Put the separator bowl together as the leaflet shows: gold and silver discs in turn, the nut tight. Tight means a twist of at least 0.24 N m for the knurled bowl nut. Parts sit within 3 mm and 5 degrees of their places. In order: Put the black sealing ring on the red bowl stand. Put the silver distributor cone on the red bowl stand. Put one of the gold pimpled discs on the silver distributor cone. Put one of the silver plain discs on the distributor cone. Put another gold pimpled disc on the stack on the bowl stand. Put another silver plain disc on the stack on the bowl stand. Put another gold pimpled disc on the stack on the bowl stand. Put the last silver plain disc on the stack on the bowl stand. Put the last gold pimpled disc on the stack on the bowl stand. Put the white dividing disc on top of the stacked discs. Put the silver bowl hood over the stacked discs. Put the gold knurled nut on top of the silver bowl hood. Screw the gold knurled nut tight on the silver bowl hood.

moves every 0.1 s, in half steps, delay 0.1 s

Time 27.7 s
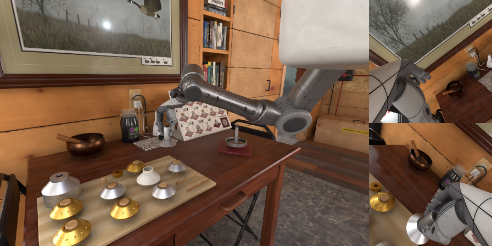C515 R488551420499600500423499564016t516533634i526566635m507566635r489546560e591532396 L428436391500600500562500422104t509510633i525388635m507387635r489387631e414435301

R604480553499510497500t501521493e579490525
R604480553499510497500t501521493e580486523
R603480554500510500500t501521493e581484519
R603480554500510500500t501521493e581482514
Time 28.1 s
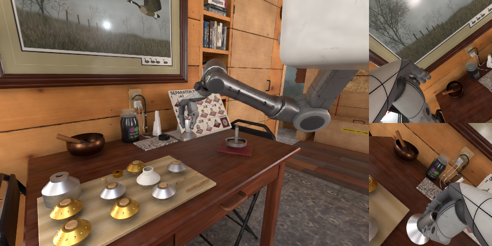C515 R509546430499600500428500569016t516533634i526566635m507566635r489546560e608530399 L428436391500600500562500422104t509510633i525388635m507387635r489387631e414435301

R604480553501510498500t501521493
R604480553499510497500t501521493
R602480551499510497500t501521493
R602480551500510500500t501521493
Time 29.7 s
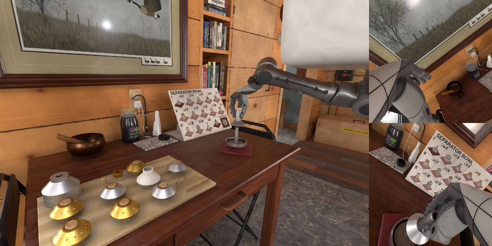C515 R563544459500600499442501581016t516534634i526566635m506566635r489546560e651518394 L428436391500600500562500422104t509510633i525388635m507387635r489387631e414435301

Rt500521493
R498498496t500521493
Rt500521493
Rt499521493
R500500496t499521493
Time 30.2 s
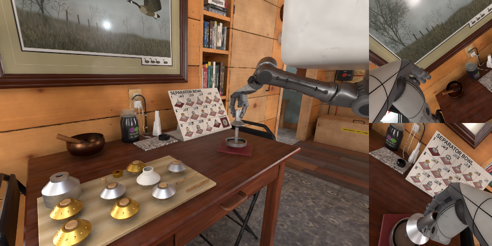C515 R562544459500600499442501581016t516534634i526566635m506566635r489546560e650518394 L428436391500600500562500422104t509510633i525388635m507387635r489387631e414435301

Rt499521493
Rt499521493
R500508500t499521493
R501524503501500503500t499521493
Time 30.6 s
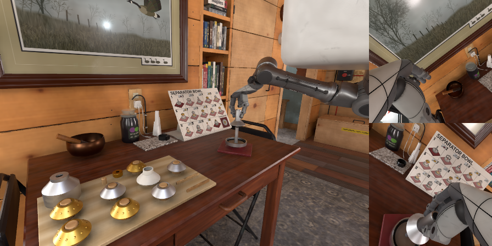C515 R562544459500600499442501581016t516534634i526566635m506566635r489546560e650518394 L428436391500600500562500422104t509510633i525388635m507387635r489387631e414435301

R501532503t499521493
R500526500t499521493
R500514500t499521493
R499506497t499521493
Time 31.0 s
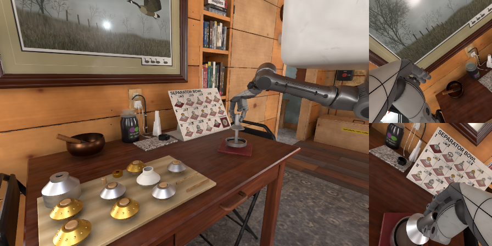C515 R562549459499600499442500581016t516533634i526566635m506566635r489546560e650520391 L428436391500600500562500422104t509510633i525388635m507387635r489387631e414435301

Rt499521493
Rt499521493
Rt498521493
R501510498t498521493
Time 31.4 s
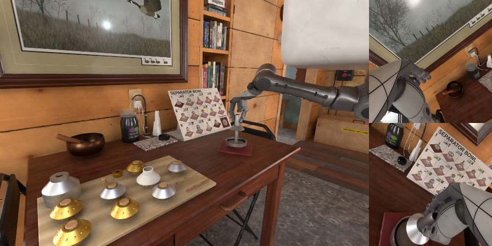C515 R562549459499600499442500581016t516533634i526566635m506566635r489546560e650520391 L428436391500600500562500422104t509510633i525388635m507387635r489387631e414435301

R501530498t498521493
R501548498t498521493
R501560498t498521493
R501560498t498521493
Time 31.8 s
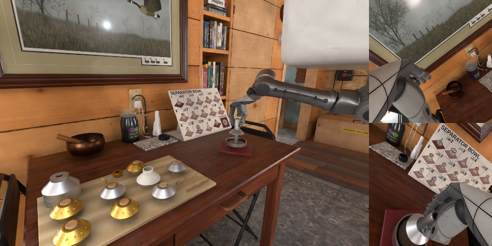C515 R562558459499600499442500581016t516533634i526566635m506566635r489546560e649522388 L428436391500600500562500422104t509510633i525388635m507387635r489387631e414435301

R500556500502502501500t498521493m500492497
R500542500t498521493
R501530498t498521493
R501518498t498521493
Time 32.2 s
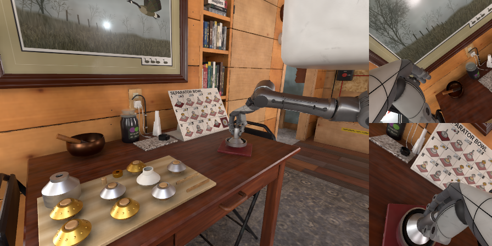C515 R562567459498600500443499582016t516533634i526565635m507566635r489546560e647525384 L428436391500600500562500422104t509510633i525388635m507387635r489387631e414435301

Rt498522492
Rt498521493
Rt498521493
Rt498521493
Rt498511497i499495499m500496499
Rt500501500i500500501m500500501
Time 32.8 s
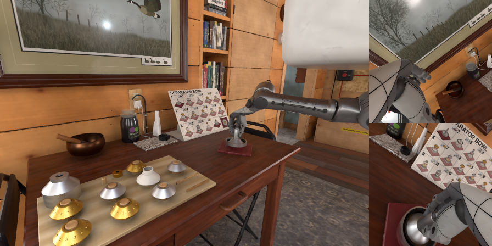C515 R562567459498600500443499582017t516532634i526565635m507566635r489546560e647526384 L428436391500600500562500422104t509510633i525388635m507387635r489387631e414435302

Rt500499500i500501500m500501500
R501504498
Rt500500499i500501499m500501499
Rt500500499i500501500m500501500
Rt499496500i500506500m500506500r500500501
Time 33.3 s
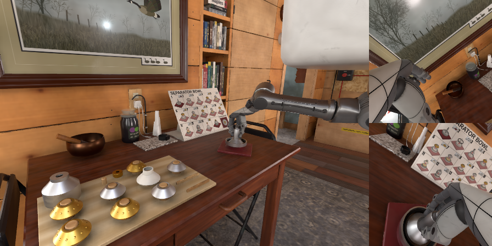C515 R562568459498600500443499582021t515530634i526567635m507567635r489546560e647526384 L428436391500600500562500422104t509510633i525388635m507387635r489387631e414435301

Rt499493500i500508500m500508500r500498505
Rt499494500r500497507
Rt500498500r500498507
R501488498i500502500m500502500r500499506
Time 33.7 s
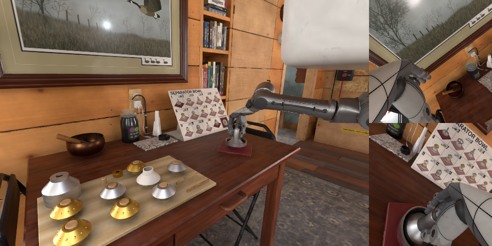C515 R562567459498600500443499582034t514524634i526575635m507575635r489543566e647526384 L428436391500600500562500422104t509510633i525388635m507387635r489387631e414435301

R501464498t499497500i500505500m500505500r500500504
R498434499t499493500i500508500m500508500
R498412499t498490500i500511500m500511500e512466544
R480412487500496500500t498489500i500511500m500511500
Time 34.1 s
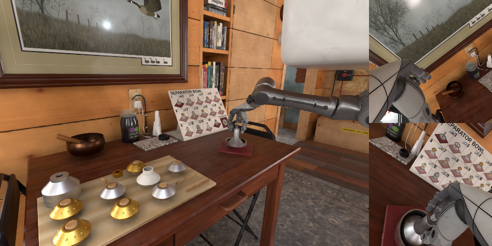C515 R562558459498600500443499582045t514520634i526581635m507581635r489543571e649522388 L428436391500600500562500422104t509510633i525388635m507387635r489387631e414435301

R450434468498490499500t498489500i500511500m500511500
R421464452498488499500t498489500i500511500m500511500
R407490445498486499500t498489500i500511500m500511500
R402508442500484500500t499492500i500508500m500508500
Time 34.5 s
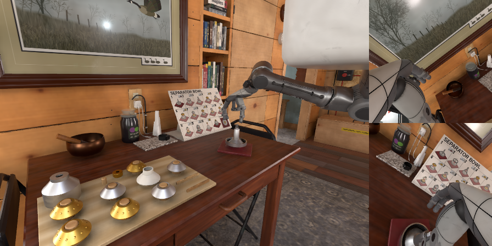C515 R551546453499600500438499578072t511507634i526595635m507595635r489543571e642522395 L428436391500600500562500422104t509510633i525388635m507387635r489387631e414435301

R402514442500484500500
R404514443500484500500
R404514443500484500500
R402514442500484500500
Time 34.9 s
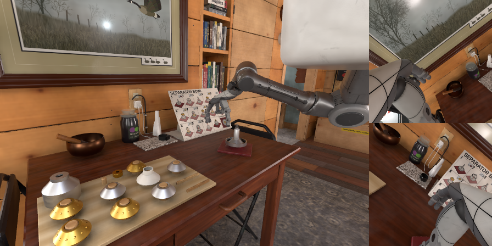C515 R531549441499600500429500571085t510501634i526601635m507601635r489543571e627528397 L428436391500600500562500422104t509510633i525388635m507387635r489387631e414435301

R403514440500486500500
R402514442499486502500
R404514443499484502500
R404514443500484500500
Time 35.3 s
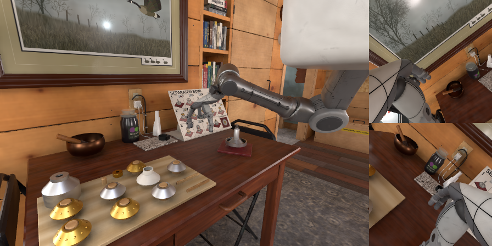C515 R511552430500600500422500563085t510501634i526601635m507601635r489543571e610532396 L428436391500600500562500422104t509510633i525388635m507387635r489387631e414435301

R405514441500484500500
R405514441501484503500
R405514441501484503500
R405514441500486500500
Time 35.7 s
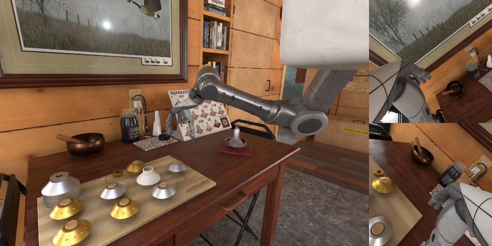C515 R491554418500600500416500554085t510501634i526601635m507601635r489543571e593533395 L428436391500600500562500422104t509510633i525388635m507387635r489387631e414435301

R404512443500486500500e414488497
R405514444501486503500
R405518444501486503500e421476504
R413528447499486502500e430464524
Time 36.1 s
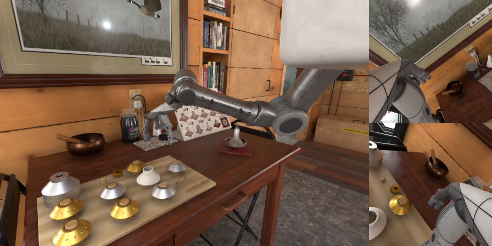C515 R471557406501600500411501545085t510501634i526601635m507601635r489543571e576530393 L428436391500600500562500422104t509510633i525388635m507387635r489387631e414435301

R427540455499486502500e440460530
R450548470499490502500e460478515
R474546485
R494534494
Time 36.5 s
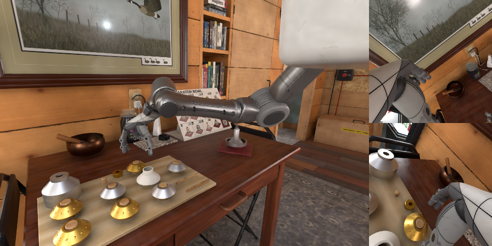C515 R457565398501600500407501537085t510501634i526601635m507601635r489543571e567526396 L428436391500600500562500422104t509510633i525388635m507387635r489387631e414435301

hold
R504504500
hold
R502502501
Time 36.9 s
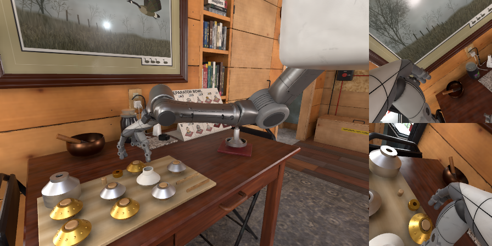C515 R456568398501600500407501537085t510501634i526601635m507601635r489543571e568526395 L428436391500600500562500422104t509510633i525388635m507387635r489387631e414435301

R502512501t500503500i500496500m500496500
R502532504t500502500i500498500m500499500
R505544503t500509501i499495501m500495500r500500499
R505544503t500501500i500498500m500498500r500500501
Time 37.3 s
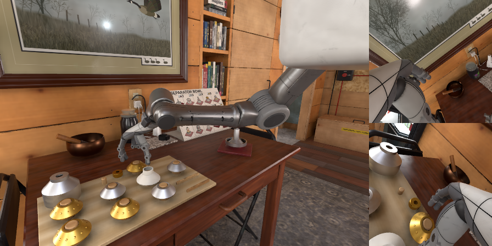C515 R456573398501600500407501537079t511504634i526599635m507599635r489543571e568527394 L428436391500600500562500422104t509510633i525388635m507387635r489387631e414435301

R504532500t500503500i500497500r500501500
R503516499t500509500i500494500m500495500r500501498
Rt500498500i500501500m500499500r499500500
Rt500497500m500501500r500499501
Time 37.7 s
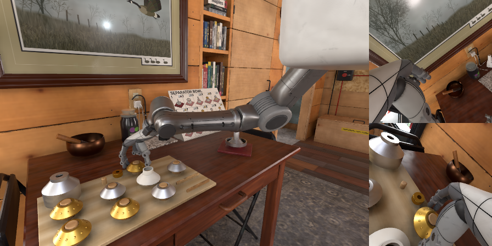C515 R456577398501600500407501537068t512510635i525594636m507594635r489544570e568528393 L428436391500600500562500422104t509510633i525388635m507387635r489387631e414435301

hold
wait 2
R503502502
hold
hold
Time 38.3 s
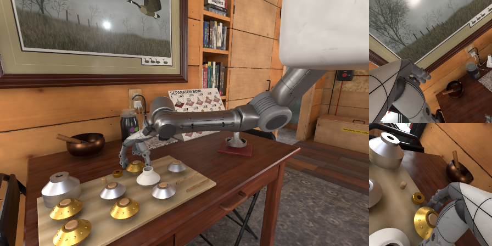C515 R456577399500600500407500537076t511505634i526597636m507597635r489543571e569528393 L428436391500600500562500422104t509510633i525388635m507387635r489387631e414435301

R503500499
hold
Ri500499500m500498500
Rt500503500i500495500m500495500
Rt501506500i500492500
Rt502509500i500496500m500495500
Rt500502500i500495500m500495500
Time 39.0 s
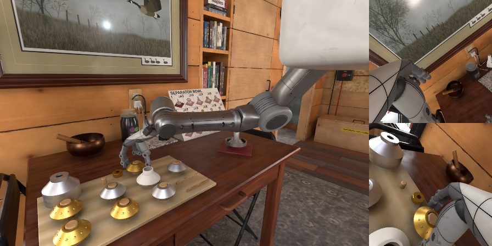C515 R456577399500600500407500537068t512508634i526591636m507593635r489543571e569528393 L428436391500600500562500422104t509510633i525388635m507387635r489387631e414435301

Rt500499500i500499500m500499500
Rt500503500i500496500m500498500r500501499
Rt500510500i499496500m500498500r500500497
Rt500511499m500496499
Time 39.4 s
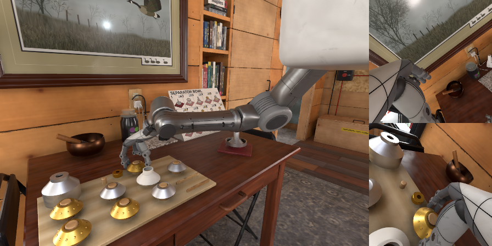C515 R457577399500600500407500537065t512509634i526590636m507591635r489544571e569528393 L428436391500600500562500422104t509510633i525388635m507387635r489387631e414435301

Rt500511499i499494499m500494499r500500497
Rt500510499i500493499r500500497
Rt500511499i500492499m500493499r500500497
Rt500512499i500493500m500494499r500500497
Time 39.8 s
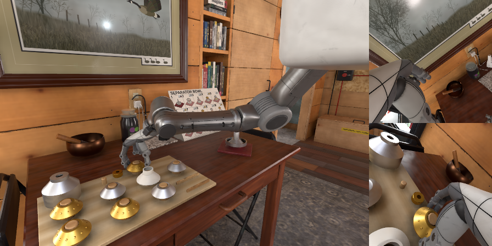C515 R456577399500600500407500537063t512510634i526589635m507590635r489543567e569528393 L428436391500600500562500422104t509510633i525388635m507387635r489387631e414435301

R503496499t500512499r500501497
R503476499t500512499i499494500r500501497
R503452502t500512500r500501497
R513430506500502500500t500512500
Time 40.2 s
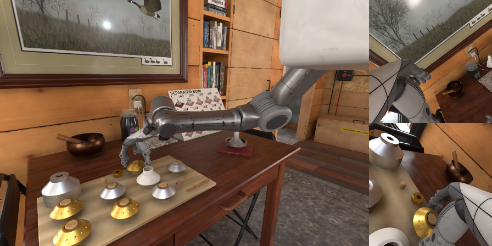C515 R457574399500600500407500537063t512510634i526589635m507589635r489544563e569528394 L428436391500600500562500422104t509510633i525388635m507387635r489387631e414435301

R527422513500504500500t500512500r500501498e512482534
R555436528500508500500t500512500e536488537
R582456546500512500500t500512500r500501499e561496534
R599476554498516499500t500512499r500501499e577502528
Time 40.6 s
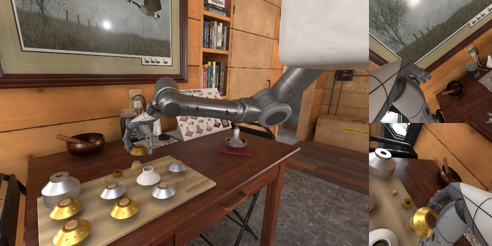C515 R464560403500600500409500541063t512510634i526589635m507589635r489545561e577526400 L428436390500600500562500422104t509510633i525388635m507387635r489387631e414435301

R602484556499516497500t500512499
R602490556501514498500t500512499
R602490556501514498500t500512499
R602490556498516499500t500512500
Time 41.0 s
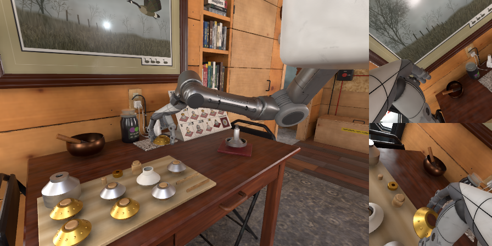C515 R484557414499600500414499550063t512510634i526589635m507589635r489546560e595527403 L428436391500600500562500422104t509510633i525388635m507387635r489387631e414435301

R604490557498516499500t500512500
R604490557501516498500t500512500e585484516
R602490556501516498500t500512499e583478515
R600488555501516498500t500512499
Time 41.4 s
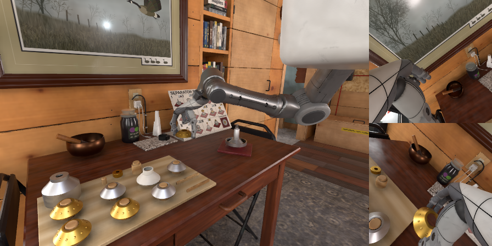C515 R504554426500600500420500560063t512510634i526589635m507589635r489546560e614525405 L428436391500600500562500422104t509510633i525388635m507387635r489387631e414435301

R600490555498516499500t500512499
R600490555498516499500t500512499
R600488555501516498500t500512499
R600488555501516498500t500512500
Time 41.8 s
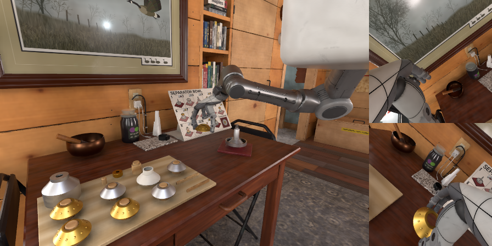C515 R525551437500600499427500568063t512510634i526589635m507589635r489546560e631520405 L428436391500600500562500422104t509510633i525388635m507387635r489387631e414435301

R600490555500516500500t500512500
R600492555500516500500t500512500e578456498
R600492552501516498500t500512499
R594496551501514498500t500512499
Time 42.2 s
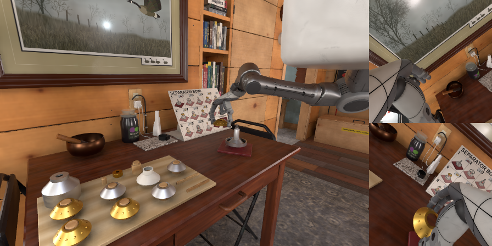C515 R545549449500600500435500576063t512510634i526589635m507589635r489546560e648512403 L428436391500600500562500422104t509510633i525388635m507387635r489387631e414435301

R585502545501512498500t500512499
R566508535501510498500t500512499
R545512522501508498500t500512499
R522510510t500512500
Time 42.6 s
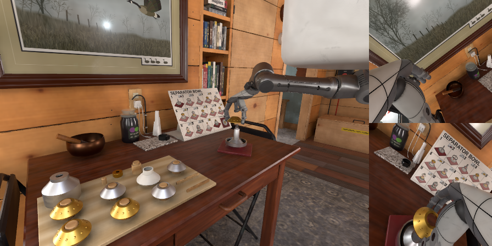C515 R561550458500600500441500581063t512510634i526589635m507589635r489546560e657507400 L428436391500600500562500422104t509510633i525388635m507387635r489387631e414435301

R506504502t500512500
Rt500512500
Rt500512499
Rt500512499
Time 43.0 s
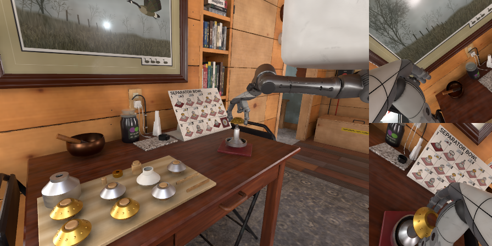C515 R562550459501600500442500582063t512510634i526589635m507589635r489546560e657507400 L428436391500600500562500422104t509510633i525388635m507387635r489387631e414435301

Rt500512499
R498500496t500512499
Rt500512499
R498500496t500512499
Rt500512500
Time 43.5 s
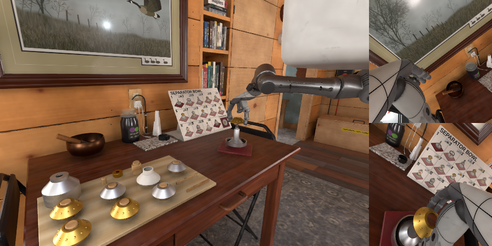C515 R562550458501600500442500582063t512510634i526589635m507589635r489546560e657507400 L428436391500600500562500422104t509510633i525388635m507387635r489387631e414435301

Rt500512500
Rt499512500
R501512498t500512499
R502534501t499512499
R502550501t499512499
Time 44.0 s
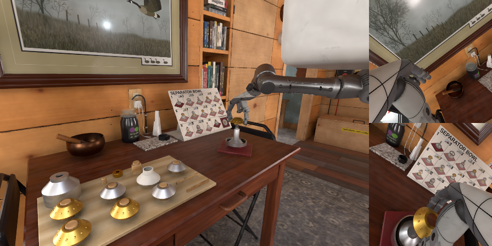C515 R562552458501600500442500582063t512510634i526589635m507589635r489546560e656508399 L428436391500600500562500422104t509510633i525388635m507387635r489387631e414435301

R503556499t499512499
R501548498t499512499
R502536497t499512499
R502530497t499512500
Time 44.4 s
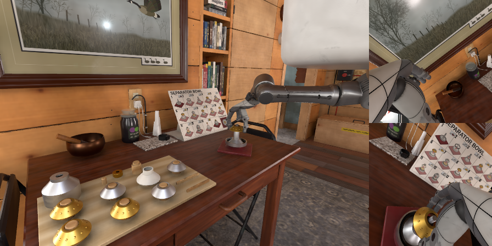C515 R562562459501600500442501582063t512510634i526589635m507589635r489546560e655513396 L428436391500600500562500422104t509510633i525388635m507387635r489387631e414435301

R501532498t499512500
R499536497t499512500
R499536497t499512499m500495500
R499528497t499512499
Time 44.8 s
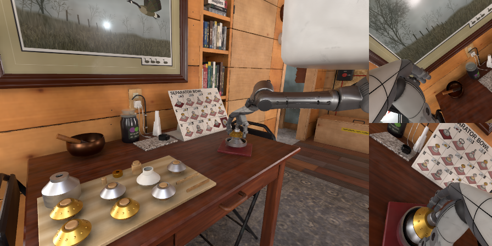C515 R562569459501600500442501582063t512510634i526589635m507589635r489546560e653516393 L428436391500600500562500422104t509510633i525388635m507387635r489387631e414435301

R501516498t499512499
Rt499512499
Rt499512499
Rt499512499
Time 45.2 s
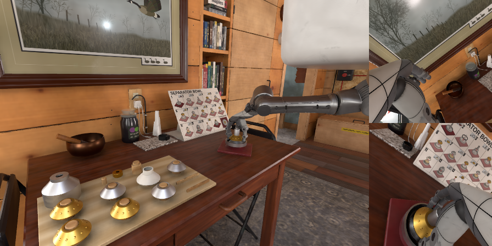C515 R562572459501600500442500582063t512510634i526589635m507589635r489546560e653516393 L428436391500600500562500422104t509510633i525388635m507387635r489387631e414435301

Rt500506500i500497500m500497500
R501498498t500500501i500499500m500499500
Rt500499500i500501500m500501500
R499498497
R499498497t500500499i500501500m500501500
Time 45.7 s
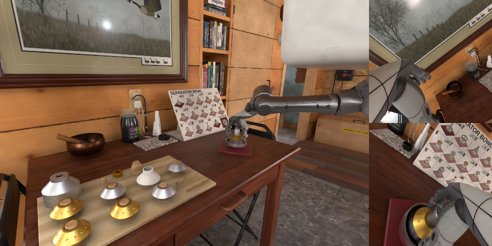C515 R562571459501600500442500582066t512508634i526590635m507590636r489546560e653516393 L428436391500600500562500422104t509510633i525388635m507387635r489387631e414435301

Rt500499500i500502500m500502500
Rt499495500i500505500m500505500r500500501
Ri500506500m500506500r500498505
Rt500498500i500504500r500499506
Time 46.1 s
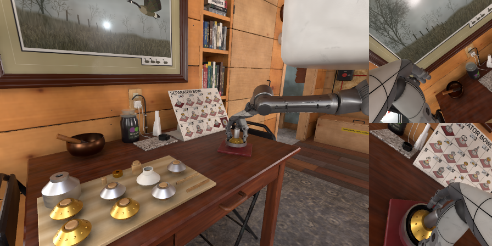C515 R562571459501600500442500582072t511505634i526594635m507594636r489546561e653516393 L428436391500600500562500422104t509510633i525388635m507387635r489387631e414435301

Rt500501500r500499506
R501488498t500498500i500504500m500504500r500499506
R501466498t499496500i500505500m500505500r500499505
R499438497
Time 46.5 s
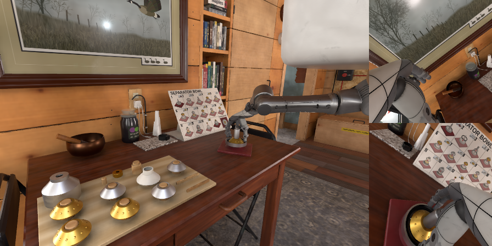C515 R562569459501600500442500582079t511503634i526598635m507599636r489544569e654515394 L428436391500600500562500422104t509510633i525388635m507387635r489387631e414435301

R498416499
R488406490e507458540
R471412472500496500500
R449438453500492500500
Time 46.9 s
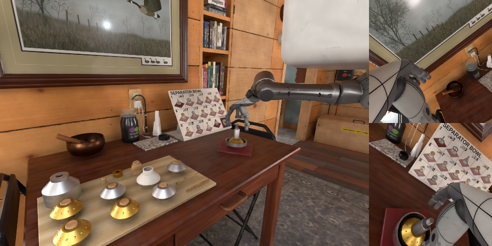C515 R561552458500600500442500582085t510500634i526601635m507602636r489544571e656508399 L428436391500600500562500422104t509510633i525388635m507387635r489387631e414435301

R428472437498490499500
R419500429498490499500
R416512427499488502500
R417516425499488502500
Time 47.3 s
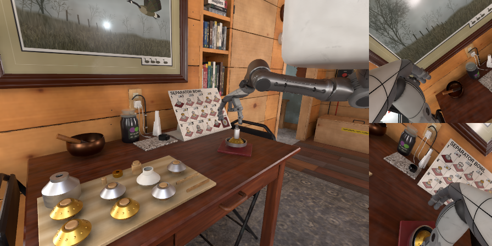C515 R547547445501600500437500578085t510500634i526601635m507602636r489544571e645515402 L428436391500600500562500422104t509510633i525388635m507387635r489387631e414435301

R417518425500488500500
R417518425500488500500
R418520428500488500500
R418520428499488502500e422532500
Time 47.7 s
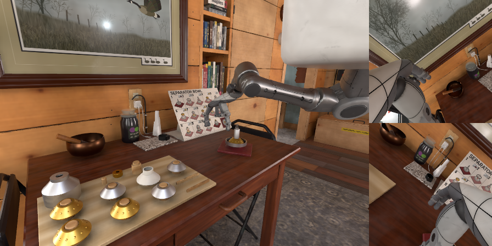C515 R529551431500600500430500572085t510500634i526601635m507602636r489544571e631524400 L428436391500600500562500422104t509510633i525388635m507387635r489387631e414435301

R419520429500490500500e423528498
R421520428500490500500
R419518427500488500500
R419520427499488502500
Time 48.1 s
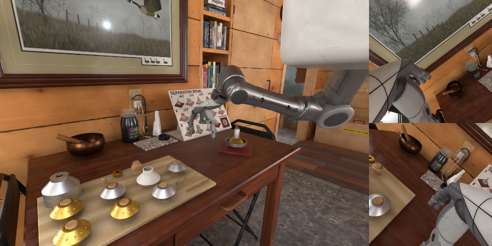C515 R513555416501600500425500567085t510500634i526601635m507602636r489544571e615530398 L428436391500600500562500422104t509510633i525388635m507387635r489387631e414435301

R419524429499490502500
R427534436499490502500e431516482
R440546445500490500500e447512483
R460550462e468510484
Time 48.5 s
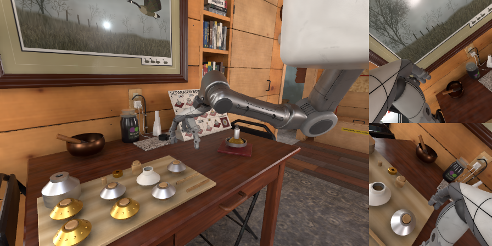C515 R497560402501600500420501561085t510500634i526601635m507602636r489544571e601534393 L428436391500600500562500422104t509510633i525388635m507387635r489387631e414435301

R480546480499498502500
R495534492
hold
hold
